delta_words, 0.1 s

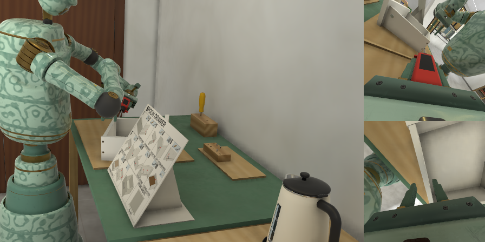R -276 497 1662, 2 100 0, 100 -2 -1, 41. L -264 536 2032, -2 15 -99, -90 -43 -5, 42. Base. Camera 644, 2 28 96, 100 -7 0

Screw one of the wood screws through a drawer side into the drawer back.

R right 0 L left 12 down 8 near 17 tipnear 4 close 10 B500500500
